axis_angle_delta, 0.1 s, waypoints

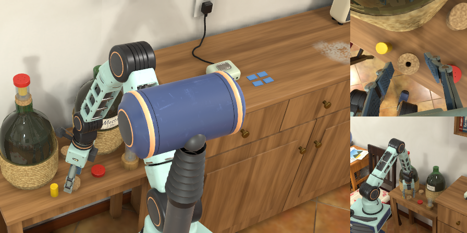R 494 -74 48, 15 9 -98, 49 -87 0, 72. Base. Camera -465 710 1507, 44 -59 -68, -73 -67 11

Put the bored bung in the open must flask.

position: -0.1 0.0 -0.1; rotation: -0.10 -0.51 -0.86 0.1
base: 0.0 0.0 0.0
